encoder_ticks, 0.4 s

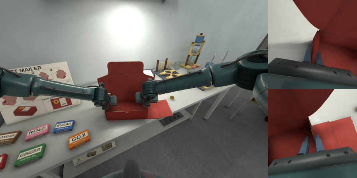R joints 103 21 -120 100 63 -60 91, 542 -74 50, 52 -1 -85, 0 -100 1, 20. L joints 100 31 -123 103 53 -56 93, 552 142 27, 56 2 -83, 5 -100 1, 9. Torso joints 290. Base. Camera 116 -2 473, 80 -1 -60, -2 -100 0
3215,2289,682,3187,2761,1370,3082,20,3191,2403,644,3223,2651,1417,3108,9,290,0,0,2048

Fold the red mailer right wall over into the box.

3306,2456,720,3284,2917,1374,2929,2,3182,2402,641,3222,2620,1415,3129,0,290,0,0,2048
